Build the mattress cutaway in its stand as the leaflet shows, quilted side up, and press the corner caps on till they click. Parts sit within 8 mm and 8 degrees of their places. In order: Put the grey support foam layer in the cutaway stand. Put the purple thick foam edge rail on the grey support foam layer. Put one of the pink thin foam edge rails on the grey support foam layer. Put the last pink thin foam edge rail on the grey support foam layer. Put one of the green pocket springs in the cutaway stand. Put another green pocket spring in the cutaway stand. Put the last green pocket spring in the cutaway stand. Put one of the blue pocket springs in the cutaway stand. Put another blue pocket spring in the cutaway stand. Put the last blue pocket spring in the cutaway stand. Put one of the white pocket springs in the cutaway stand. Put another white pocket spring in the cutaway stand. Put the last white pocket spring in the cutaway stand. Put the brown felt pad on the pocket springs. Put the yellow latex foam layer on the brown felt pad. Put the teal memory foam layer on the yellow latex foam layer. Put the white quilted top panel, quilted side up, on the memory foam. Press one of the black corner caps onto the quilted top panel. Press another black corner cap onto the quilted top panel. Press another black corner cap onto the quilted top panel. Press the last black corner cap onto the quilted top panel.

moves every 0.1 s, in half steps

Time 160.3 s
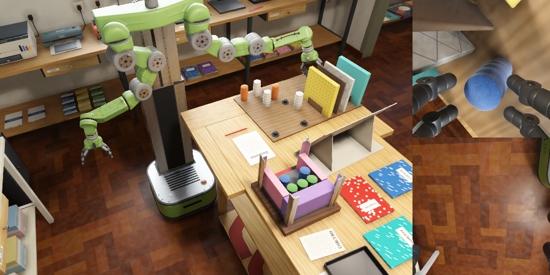C545 R331819536488599492591514539126t518426647i518574647m482574647r482426647e401741582 L648777651532594487413534534049t518532647i518468647m482468647r482532647e554715636

L499524498
L498516501
L497508499
hold
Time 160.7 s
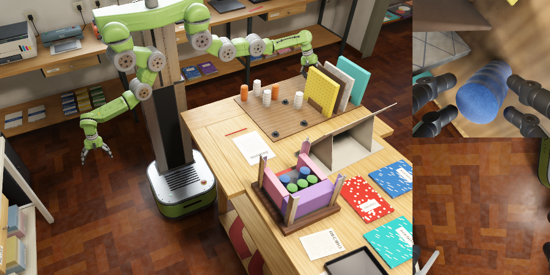C545 R331819536488599492591514539126t518426647i518574647m482574647r482426647e401741582 L648781651532594488413534534049t518532647i518468647m482468647r482532647e554716636

L497498499500500500500
hold
hold
Lt500497500i500503500m500503500r500497500
Lt500495500i500505500m500506500r500495500
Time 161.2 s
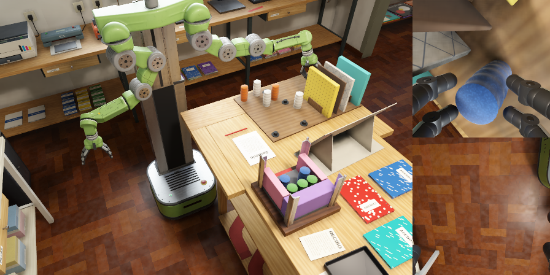C545 R331819536488599492591514539126t518426647i518574647m482574647r482426647e401741582 L648781651532594488413534534046t518531647i518469647m482469647r482531647e554716636

Lt500495500i500505500r500495500
Lt500495500i500505500m500506500r500495500
Lt500495500i500505500m500506500r500495500
Lt500495500i500505500m500506500r500495500
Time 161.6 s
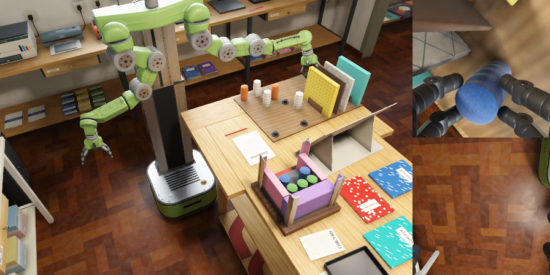C545 R331819536488599492591514539126t518426647i518574647m482574647r482426647e401741582 L648781651532594488413534534033t518524647i518475647m482476647r482525647e554716636

Lt500495500i500505500m500506500r500495500
Lt500500499i500505500m500501500r500495500
Lt500497499i500504499m500505498r500496499
Lt500493498i500508497m500511496r500492497
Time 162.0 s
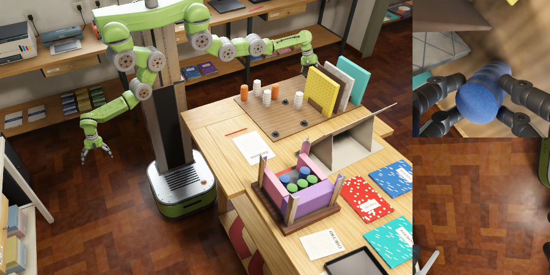C545 R331819536488599492591514539126t518426647i518574647m482574647r482426647e401741582 L648781651532594488413534534031t519524647i518477647m482477647r482523647e554716636

Lt500489497i500513495m500516494r500487495
Lm500515495r500486495
Lm500513496
hold
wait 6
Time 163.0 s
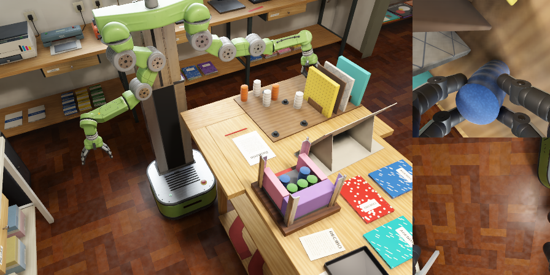C545 R331819536488599492591514539126t518426647i518574647m482574647r482426647e401741582 L648781651532594488413534535028t519522646i518478646m482479646r482522647e554716636

L497484499
L496466501
L486438500497504499500e489496502
L473418499497508499500
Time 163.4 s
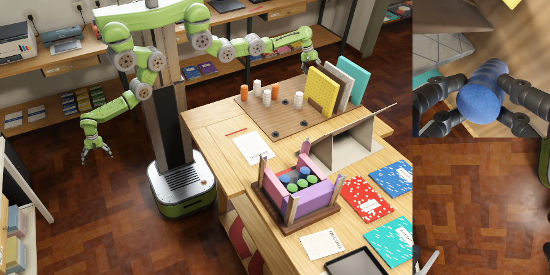C545 R331819536488599492591514539126t518426647i518574647m482574647r482426647e401741582 L646773651532594486413535536028t519523647i518479646m482480646r482522646e553716636

L454406493496512501500
L438406484497514502500
L428412472497514502500
L426420459495516503500
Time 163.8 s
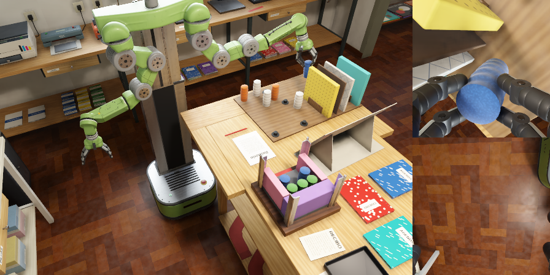C545 R331819536488599492591514539126t518426647i518574647m482574647r482426647e401741582 L634754647531593482417536542028t519523647i518479646m482480646r482522646e545716635

L426430442496516505500
L431440428497518507500
L438454414497518507500
L446466404496516505500
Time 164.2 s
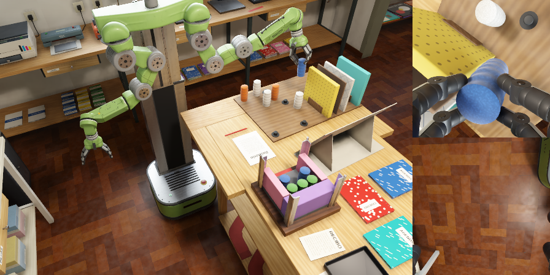C545 R331819536488599492591514539126t518426647i518574647m482574647r482426647e401741582 L621743632527594477421535551028t519523647i518479646m482480646r482522646e536714629

L452476395498516504500
L459482390499516506500
L465486388499514506500
Re500498500 L466490387498514504500t499490497m501511497r501487496e485506457
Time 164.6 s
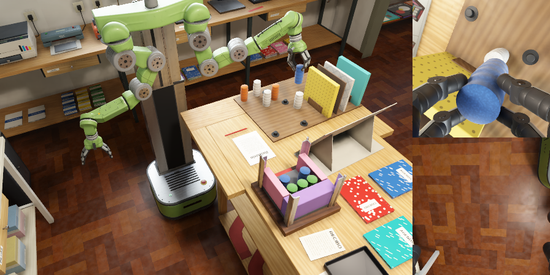C545 R331819536488599492591514539126t518426647i518574647m482574647r482426647e401741582 L613740609523594475426533558028t519523647i518479646m482480646r482522646e530713619

Re500496500 L466494387498514504500e489516456
Re500496500 L468496386497514502500e492518457
Re500496500 L468496386498512501500e492516457
L468498386498512501500e491508458
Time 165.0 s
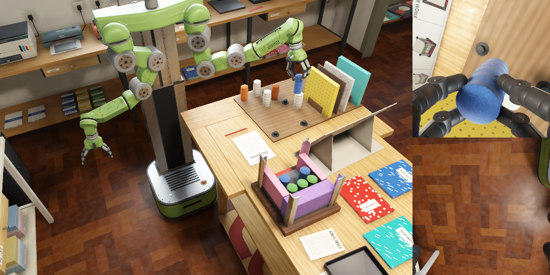C545 R331819536488599492591514539126t518426647i518574647m482574647r482426647e401740582 L607739586520594473431533565028t519522647i518479646m482480646r482521646e528717611

L465498386498512501500e491506458
L466498387498512501500i501511497m501512496r501487495
L466500390497512499500
L466500390497512499500
